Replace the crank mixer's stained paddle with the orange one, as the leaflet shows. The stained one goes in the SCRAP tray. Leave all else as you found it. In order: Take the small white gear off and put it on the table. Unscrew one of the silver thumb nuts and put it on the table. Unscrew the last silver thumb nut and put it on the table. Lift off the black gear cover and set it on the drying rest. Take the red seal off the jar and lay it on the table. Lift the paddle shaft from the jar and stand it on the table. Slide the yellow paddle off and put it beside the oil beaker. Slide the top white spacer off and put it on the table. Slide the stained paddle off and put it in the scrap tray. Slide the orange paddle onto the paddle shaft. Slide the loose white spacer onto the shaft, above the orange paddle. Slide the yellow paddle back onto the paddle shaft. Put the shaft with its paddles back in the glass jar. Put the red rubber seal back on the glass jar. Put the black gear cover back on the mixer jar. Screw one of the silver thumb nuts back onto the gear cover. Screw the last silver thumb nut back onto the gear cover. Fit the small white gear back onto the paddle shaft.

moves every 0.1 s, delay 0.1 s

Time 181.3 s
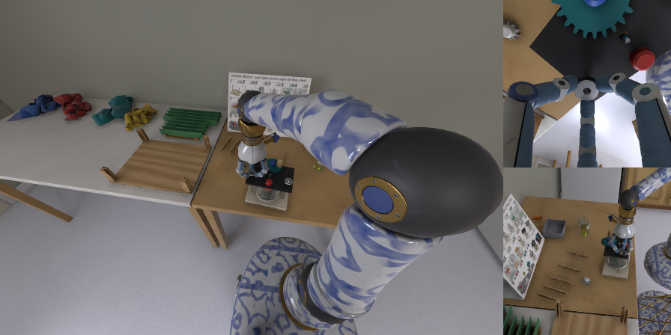C551 R500616340500600500505500400023t500480645i516510645m484510646e536531271

R501486500
R500491500i489493494
hold
hold
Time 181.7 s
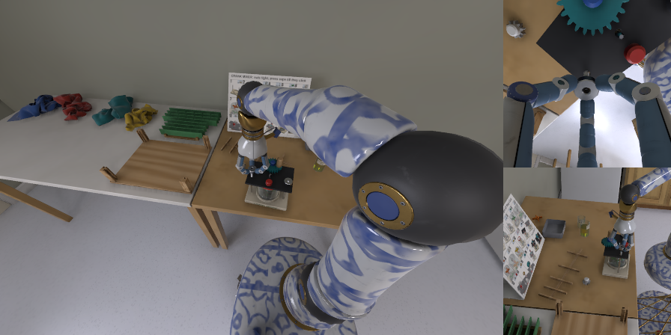C551 R501612340500600500505500400023t500479646i517509646m484510646e536531270

R500499500
R498499500500502500500
R487500499500515500500
R475504499500529500500
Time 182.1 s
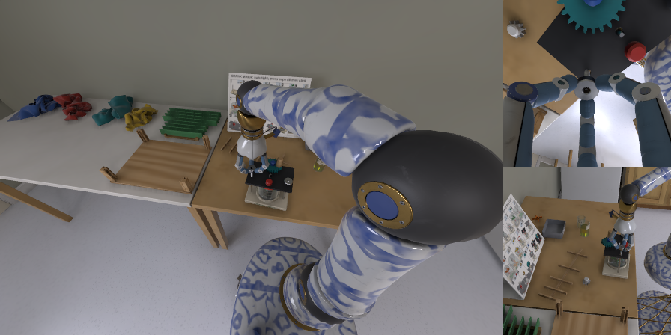C551 R498612340500600500496500400023t500479646i517509646m484510646e536531271

R467519498500536500500t500511495i487493493
R464534498500537500500t500513495i485492492m516490491
R464542498500538500500t500514494i483491491m518489490
R465544498500538501500t500515493i483490490m519488489
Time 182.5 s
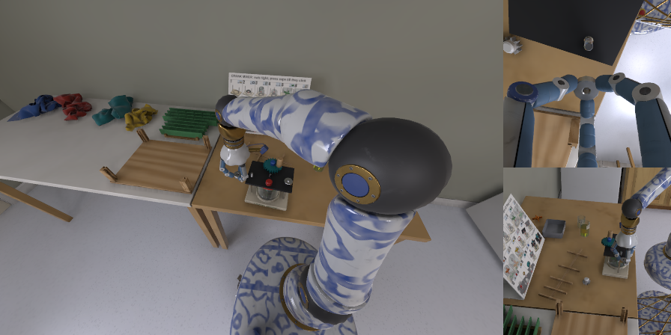C551 R484624340501600500445500417023t500480646i516510645m483510646e531534280

R470546497500538501500
R475548498500537501500
R484544499500533501500
R493537499500526500500
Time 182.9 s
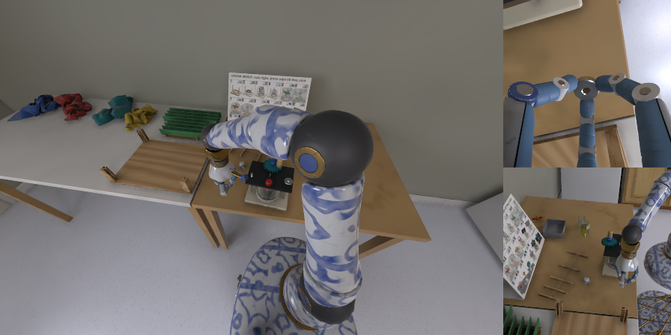C551 R473644339500600499410500456023t500480646i516510645m484510646e523539291

R499526499501515500500
R500517500501506501500
R501508500
R501502500t500512495i486491493m516490491
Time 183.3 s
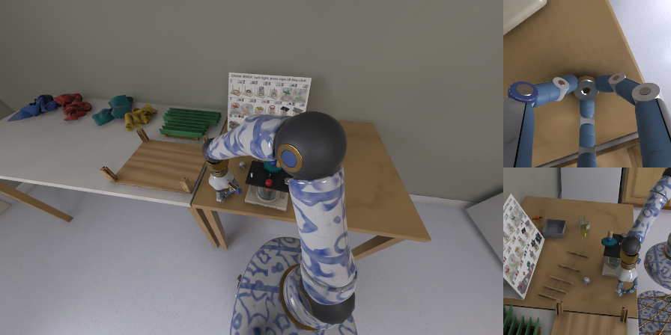C551 R472652339500600500405500469023t500480646i516510645m484510646e520541294

Rt500514494i484490492m518489490
Ri484490491m519488489
Rt500515493
R500500500i483489490
R500499500t500511495i487492493m515491492
Rt500504499i495497498m505497498
Rt500499500i501500500m499500500
Rt500499500i501501500m499501500
Rt500498500i501501500m499501500
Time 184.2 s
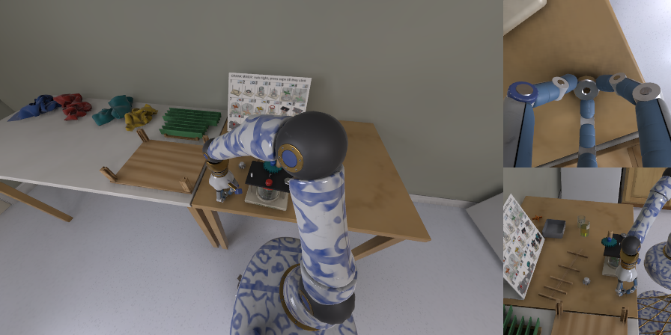C551 R472652339500600500405500469027t500478646i518511646m482511647e521541293

Rt500498500i502501500m498501500
Rt500494500i505503500m494503500
Rt500493500i507504500m493504500
hold
Ri504502501
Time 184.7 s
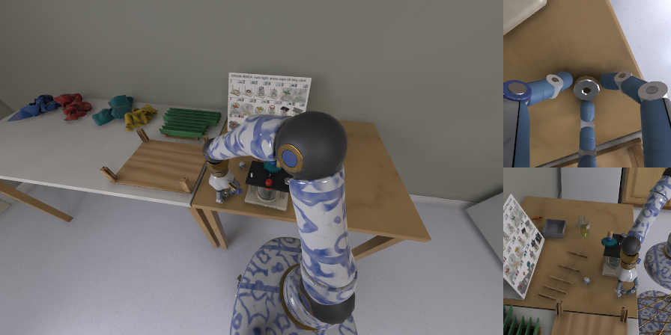C551 R472652339500600500405500469041t500471646i524514646m476514647e521541293

R500498500
R500490500500502500500m499500500
R501480500500506500500
R501471500500518500500
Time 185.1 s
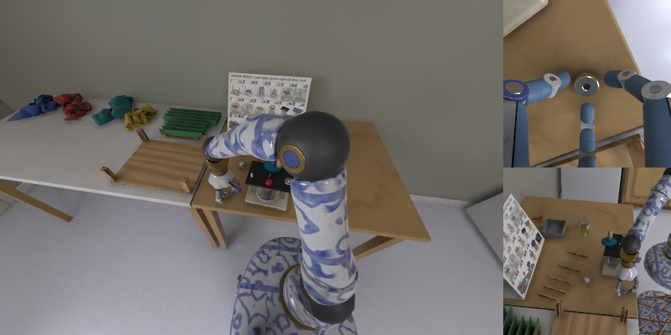C551 R472647339500600500404500473044t500470646i526515647m474515647e522540291

R500467500499530500500
R500464500499536499500
R502462500499536499500
R506462499500536500500
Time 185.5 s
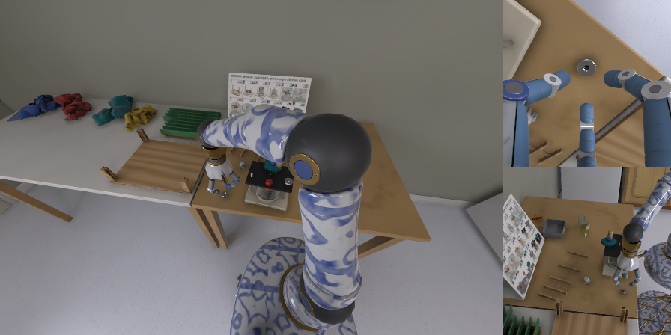C551 R473632339500600500402500521044t500470646i526515647m474515647e523537284

R511464499500537500500
R518467498499537500500
R524471498499536500500
R530478497500536500500
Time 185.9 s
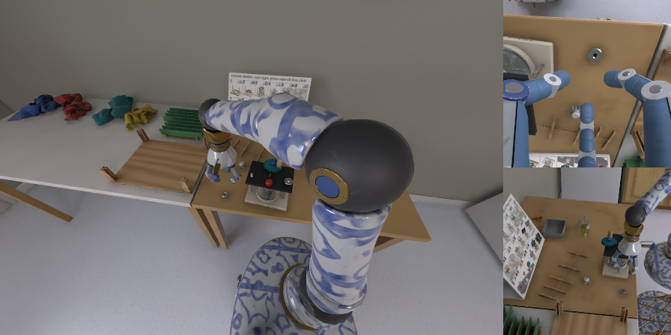C551 R479619338500600500423500564044t500470646i526515647m474515647e527534278

R534483497500536499500
R537487497499537499500
R538490496499537500500
R538492495499536500500
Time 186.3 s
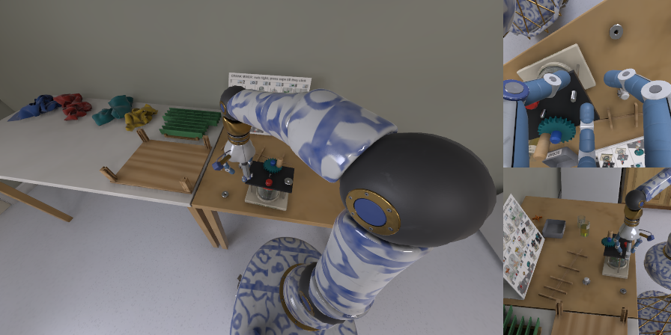C551 R495612336499600500475500597044t500470646i526515647m474515647e535531267

R538491496500536499500
R537491497500536499500
R538491496500536499500
R538492496499537500500
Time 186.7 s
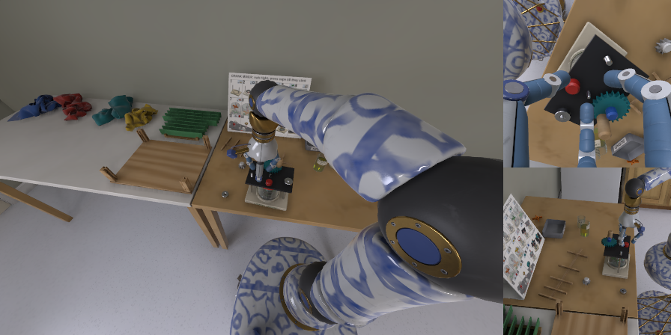C551 R512608335500600501528500596044t500470646i526515647m474515647e539530260

R538493496499537500500
R538496497500536499500
R536501496500536499500
R527509497499537499500
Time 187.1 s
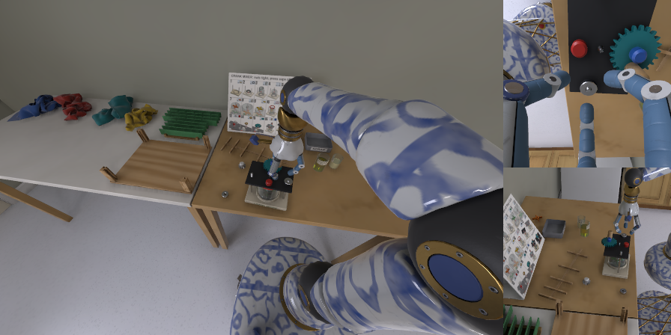C551 R528607333500600501574500567044t500470646i526515647m474515647e542530254

R518515498499534500500
R509511500500521500500
hold
hold
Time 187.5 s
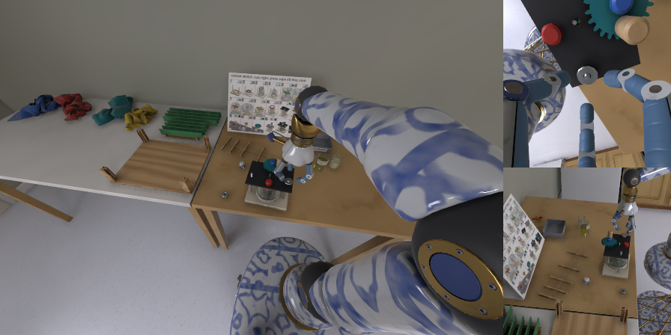C551 R533611333499600500592501539044t500470646i526515647m474515647e542530254

R499500500500500499500
R500500500
hold
hold
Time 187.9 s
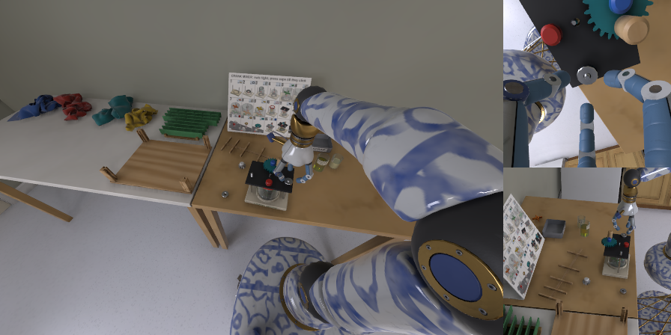C551 R533611333500600500592500539044t500470646i526515647m474515647e542530254

hold
hold
R500501500
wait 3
R499511501i499499499m501499499
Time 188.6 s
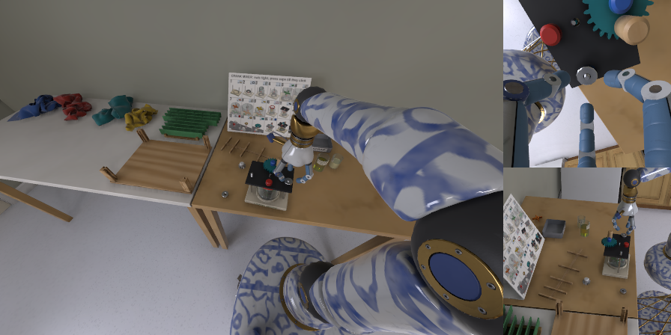C551 R532611333500600500592500539044t500470646i526515647m474515647e542530254

R499522501t500504499i493496498m507496498
R500521501t500501500i498499500m502499500
R500514500t500503499i496498499m504498499
R500507500t500508498i490494496m510494496
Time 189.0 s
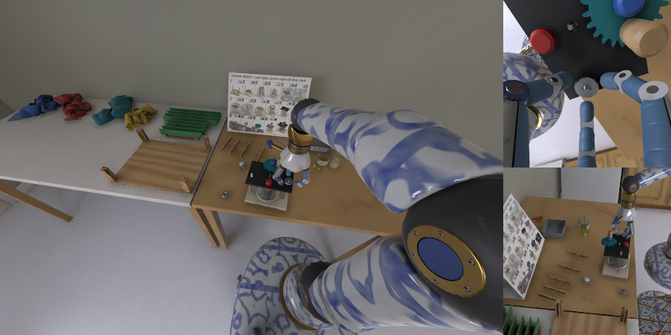C551 R532619333500600500592500539037t500472646i522513646m477513646e541530257

Rt500500501i499499500m501500500
Rt500505499i494496498m506497498
Rt500498501i505503502m496503502
R500500500t500503501
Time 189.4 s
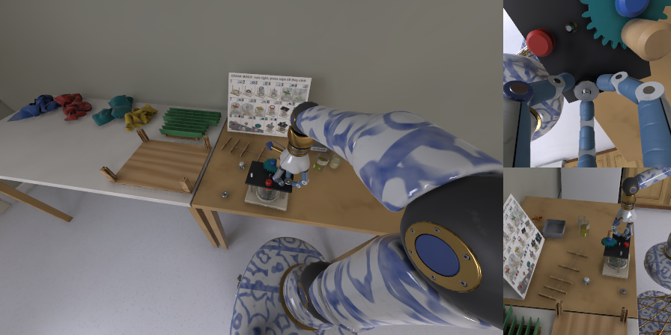C551 R532620333500600500592500539028t500477645i518510645m481511645e541530257

Ri504503502
Rt500503501m498501501
Rt500505500
Rt500502499i497498499m503498499
Rt500507497i490494496m510494496
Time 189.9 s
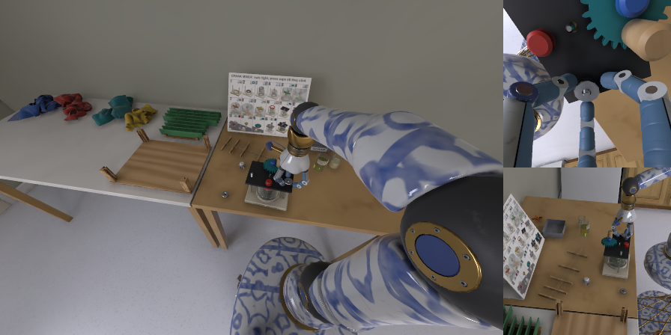C551 R532620333500600500592500539032t500479647i522513647m478513647e541530257

Rt500512494i483490492m517490492
Rt500515493i482490491m518490491
Rt500512494i488493494m513492493
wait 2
R500499500500478500500
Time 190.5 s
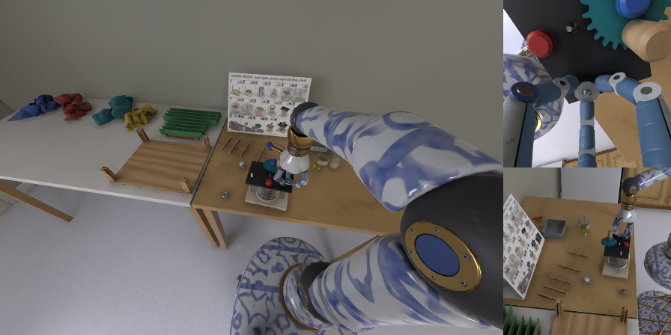C551 R532620333500600500592500539023t500481646i517509645m483510645e541530257

R500499500500457500500
R501499500500449500500t500512494i488493494m514492493
R501499500500448500500t500514493i486492492m516491491
R500499500500448500500
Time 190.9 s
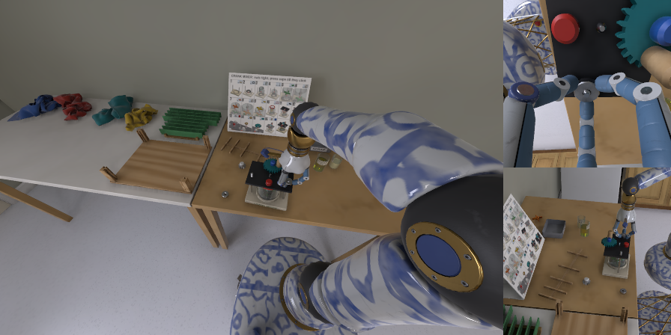C551 R532620333500600500554500584023t500480646i517509645m483510645e541530257

R501499500500448500500
R501499501500448500500
R500499501500448500500
R500499501500448500500
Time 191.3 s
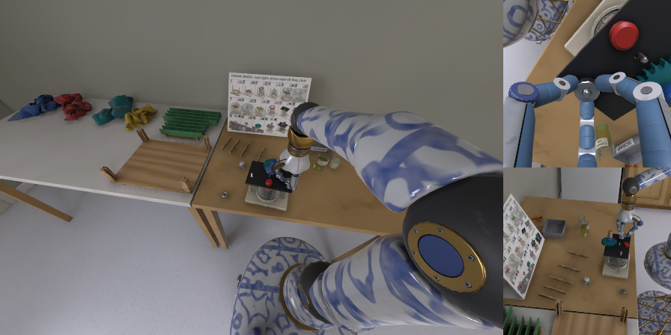C551 R532620333500600500480500598023t500480646i517509644m483510645e542530257

R501499501501448500500
R501499501501448500500
R500499501500449499500m514490492
R500499501500449499500
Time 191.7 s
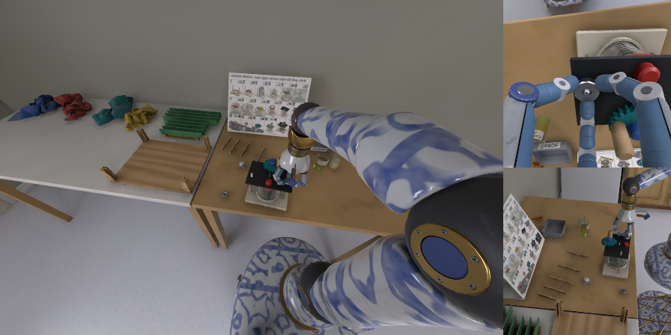C551 R532620333500600500417500556023t500481645i517509644m483510645e542530257

R500499501500448500500
R500499501500448500500
R500499501501448500500
R500499501501448500500
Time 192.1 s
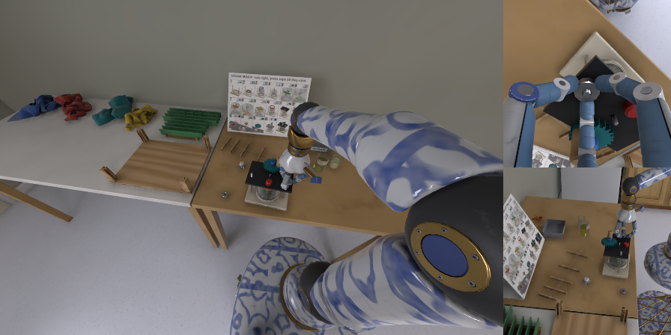C551 R532620333500600500401500483023t500481645i517509644m483510645e542530257

R500499501500448500500
R499499501500448499500
R499499501501448500500
R499499501501448500500
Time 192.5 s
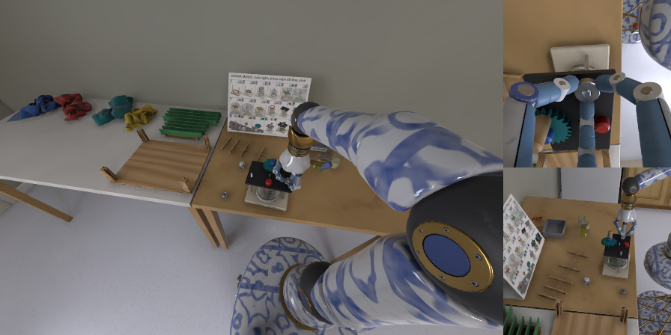C551 R532620333500600500441500419023t500481645i517509644m483510645e543530257

R499499501500452500500t500510495i489495495m511492494
R499499501500470500500t500504498i496498498m504497498
Rt500499500i501500500m499500500
Rt500498500i501500500m499500500
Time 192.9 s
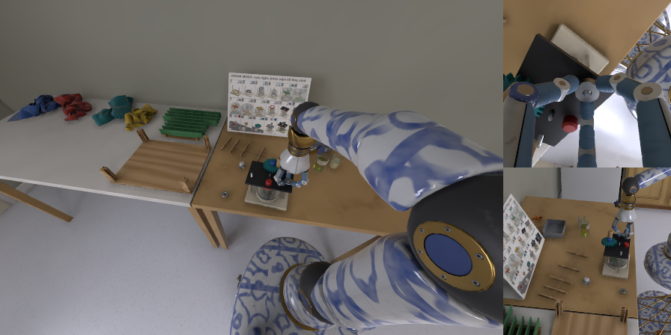C551 R532620333500600500492500400024t500481645i517510645m482510645e543530257

R499499500500505500500t500498500i501500500m499501500
R500500500500524500500t500498500i502500500m498501500
R500500500500544500500t500498500
R500500500500553500500i500501499
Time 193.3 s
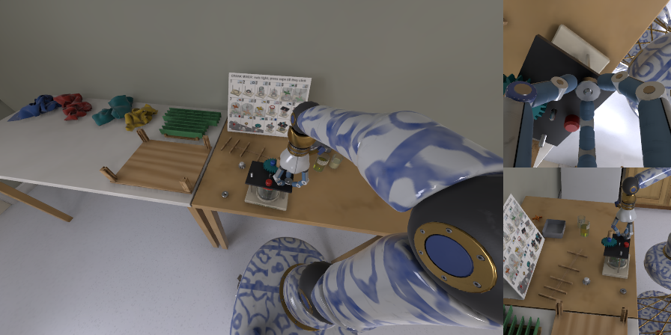C551 R532620333500600500469500405029t500478646i520510645m480511645e543530257

R500500500500554500500
R500500500500555500500t500498500i501501500
R500500500500555501500i501501501
R500500500500555501500
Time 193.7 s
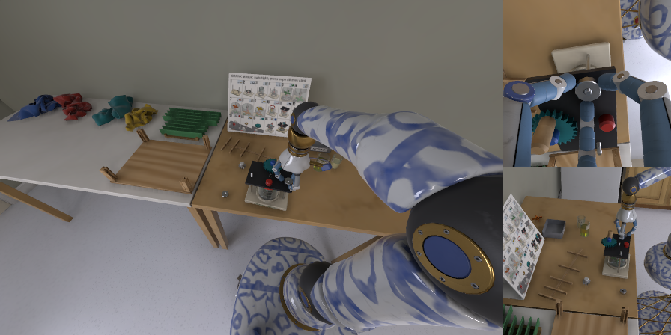C551 R532620333500600500410501457032t500476646i521511645m479512645e542530257

R500500500499554500500i501501501m499501501
R500500500499554500500t500499501i501501501m498501501
R500500500500555500500t500498501
R500499500500555500500i501501501m498501501
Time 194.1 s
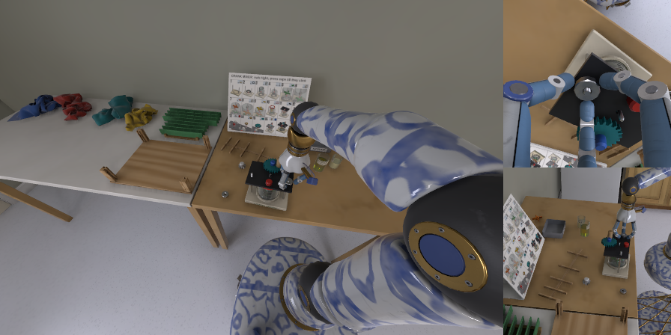C551 R532620333500600500407500536034t500474646i522512646m478512646e542530257

R500499500500555501500
R500500500500555501500
R500500499500554500500i501500500
R500500500500554500500
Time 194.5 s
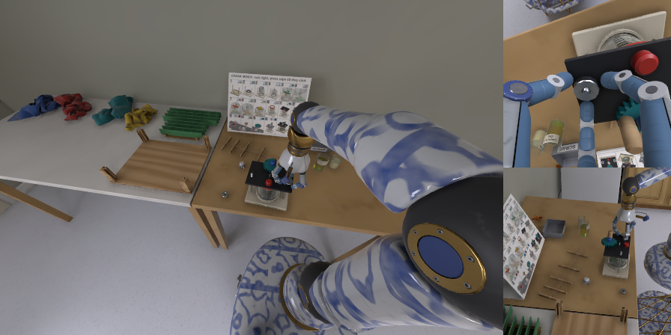C551 R532620333500600500462500593037t500473646i523513647m477513647e541530257

R500500500500555500500
R501500500500555501500
R500500500500554501500e503500500
R500499500500555500500
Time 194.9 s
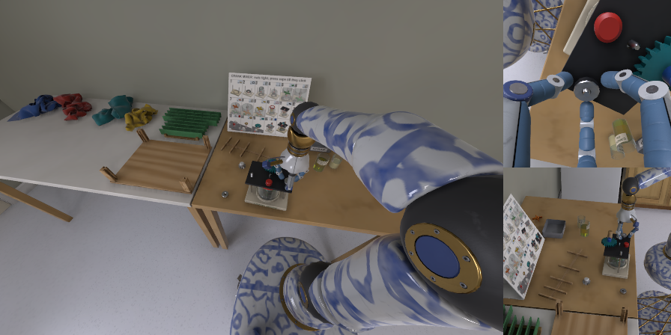C551 R532620333500600500541500591037t500473647i523513647m477513647e542530257

R500499500500555500500
R500500500500555500500
R500500500500554500500
R500500500500554500500
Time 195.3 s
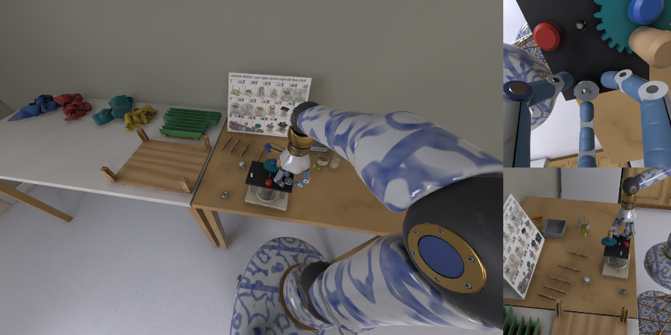C551 R532620333500600500595500533037t500473647i523513647m477513647e541530257

R500500500500555501500
R500500500500555501500
R500500500500555500500
R500500500500555500500
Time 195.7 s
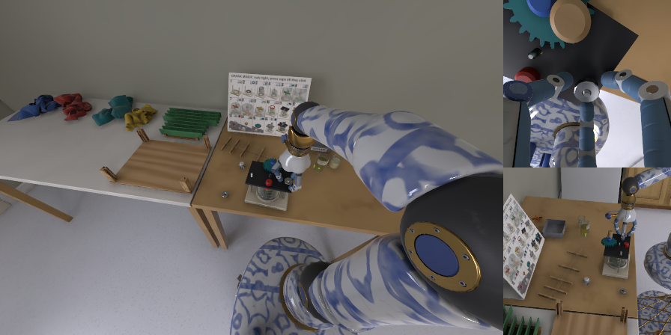C551 R532620333500600500589500454037t500473647i523513647m477513647e541530257

R500500500500551500500
R500499500500532500500
hold
hold
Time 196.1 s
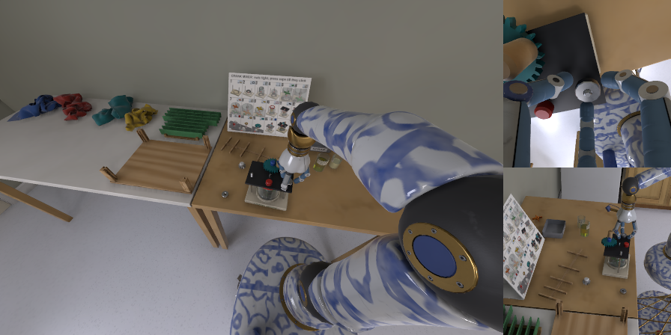C551 R532620333500600500548500412037t500473647i523513647m477513647e541530257

Rt500503500i497499500m503499500
Rt500505500i496498500m505498500
Ri496498500
Rt500505500i496498500m505497500
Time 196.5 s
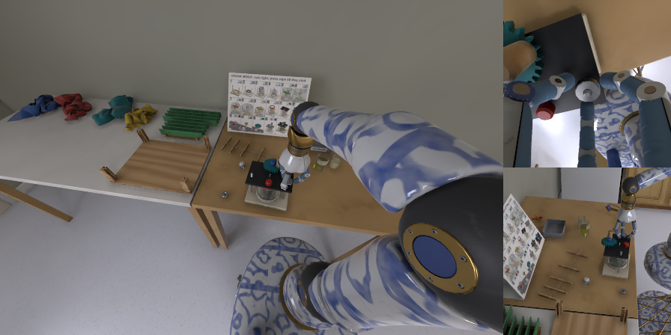C551 R532620333500600500548500412030t500477647i520512647m480512647e541530257

Rt500505500i496498500m504497500
R500500500t500501500i498499499m503498499
Rt500505497i491495496m509495495
Rt500511494i484491491m516490490
Rt500515493i480489489m520488488
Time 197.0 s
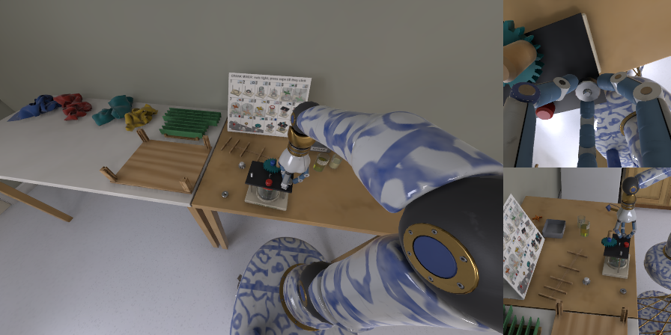C551 R532620333500600500548500412025t500480646i518510646m482511647e541530257

Rt500511495i484491491m516490491
Rt500508496i487493493m513492493
hold
Ri487493494
R500499500500497500500t500511495i485491492m516490491
R500499500500478500500t500513494i483490490m518489490
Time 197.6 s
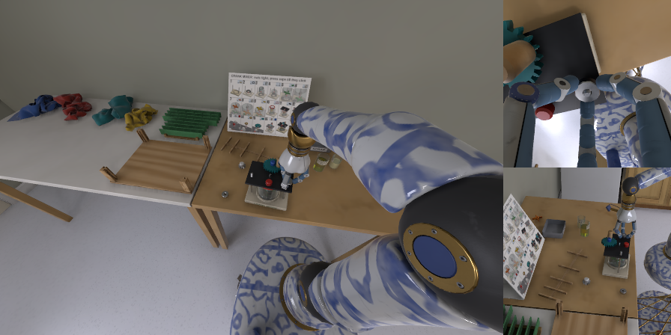C551 R532620333500600500550500413023t500481645i518510646m483510646e541530257

R500499500500457500500t500511495i485491492m516491491
R500499500500447500500t500509496i487492493m514492493
R500499500500445500500t500511495i485491492m516491491
R500499500500445500500t500513494i483490491m518490490
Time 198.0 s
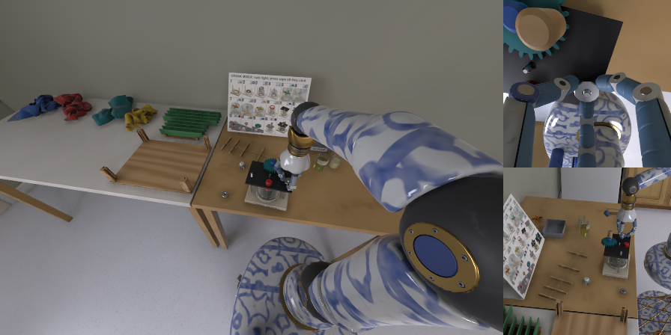C551 R532620333500600500594500467023t500481645i517510646m482510646e541530257

R500499500500445500500i482489490m519490489
R500499500501446500500
R500499500501445500500
R500499500500445500500
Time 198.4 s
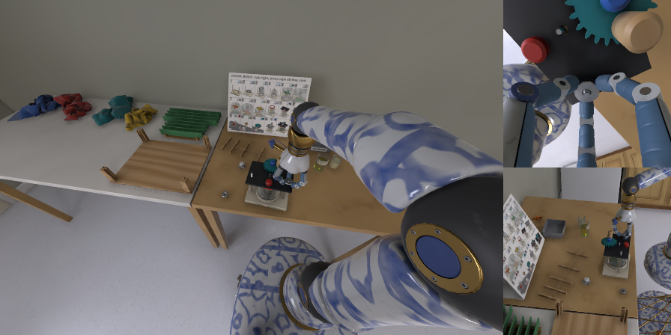C551 R532620333500600500589500546023t500481645i517510646m482509646e541530257

R500499500500445500500
R500499500500445500500
R500499500500445499500
R500499500500446499500
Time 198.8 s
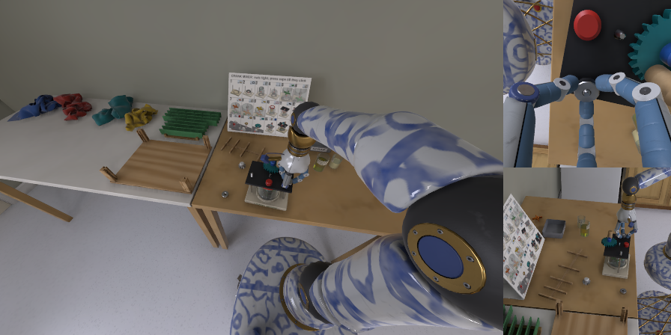C551 R532620333500600500528500596023t500481646i517510646m482509646e541530257

R501499500500446500500
R501499500500445500500
R500499501500445500500
R500499501500445500500
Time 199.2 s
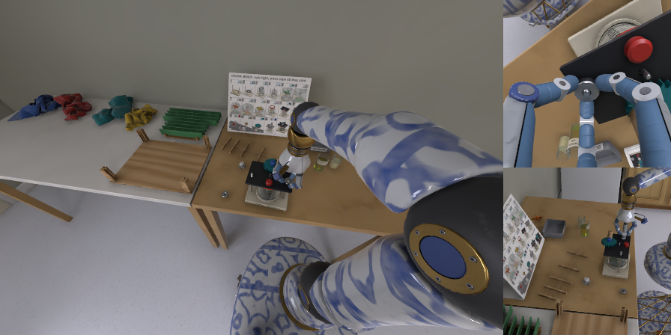C551 R532620333500600500450500586023t500481646i517509646m483509646e542530257

R500499501500445500500
R500499501501445500500
R500499501501445500500
R500499501500445500500
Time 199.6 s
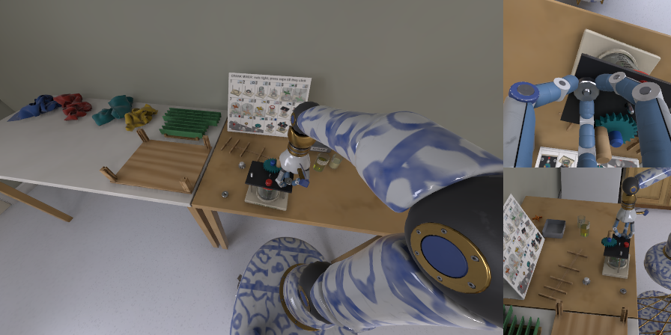C551 R532620333500600500403500522023t500481646i517509646m483509646e542530257

R500499501500445499500
R500499501501445500500
R500499501501445500500
R500499501500445500500
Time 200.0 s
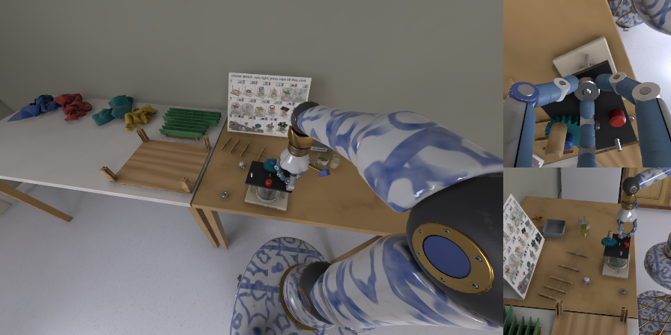C551 R532620333500600500417500444023t500481646i518509646m483510646e542530257

R500499501500446500500
R500499501501446500500
R500499501501449500500t500510495i486492493m514492493
R499499501500468500500t500503499i495497498m505497498
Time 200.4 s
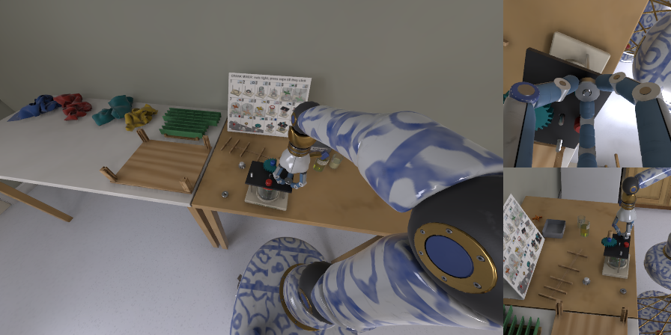C551 R532619333500600500481500402023t500481645i517510646m483510646e543530257

R499499501500489500500t500499500i501500500m500501500
Rt500498500i501500500m499500500
R500500500500505500500t500498500i501500500m499500500
R500500500500524500500t500497500i501500499m498500499
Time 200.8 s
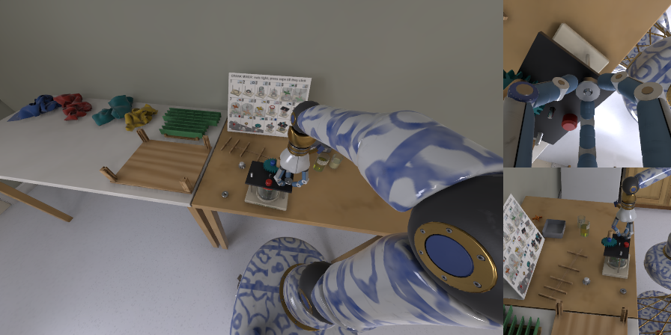C551 R532619333500600500488500401028t500479646i520511647m481511647e543530257

R500500500500543500500t500497500i502501499m497501499
R500500500500552500500i502501499m497501499
R500500500500554500500t500498500i502501500
R500500500500554500500t500498501i502501501m498501501
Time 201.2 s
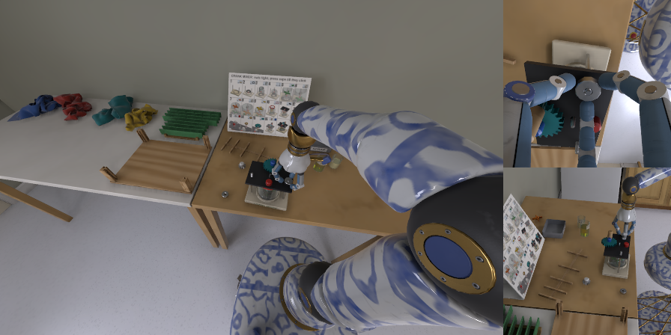C551 R532619333500600500427500432033t500476646i522512646m478512645e542530257

R500500500500554500500t500498501i501501501
R500500500500554501500i501501501m499501501
R500500500500554501500t500499500
R500500500499554500500t500499500
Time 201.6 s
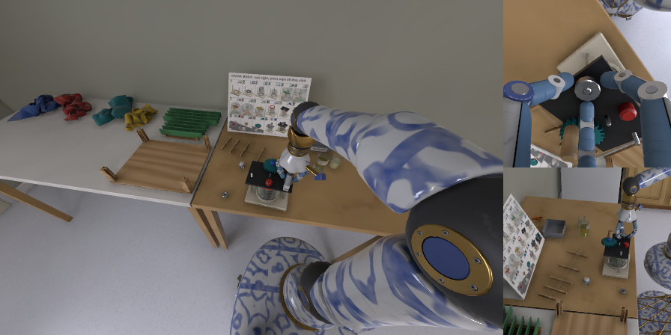C551 R532619333500600501400500506036t500474647i523513647m477513647e542530257

R500500500499554500500
R500499500500554500500
R501499500500554500500
R500500500500554501500
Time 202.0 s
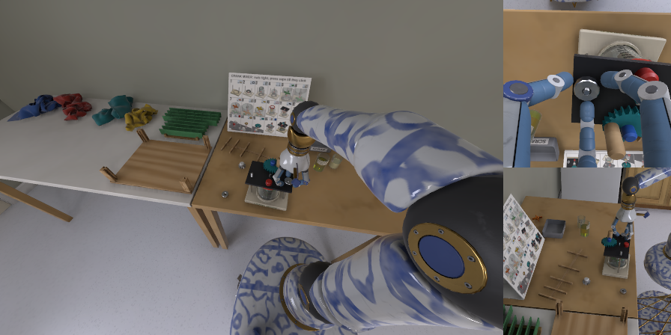C551 R532619333501600500435500576037t500473647i523513647m477513647e541530257

R500500500500554501500
R500500499500554500500e503500500
R500500500500554500500
R500500500500554500500
